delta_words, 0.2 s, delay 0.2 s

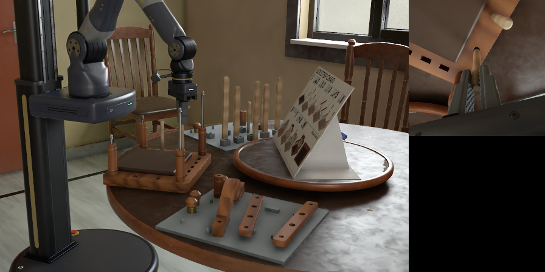R -67 395 1596, 0 100 0, -51 0 86, 11. Base. Camera 535, 0 27 96, 100 -1 0

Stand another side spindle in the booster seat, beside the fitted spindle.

R down 17 tipaway 0 close 11 B500500500
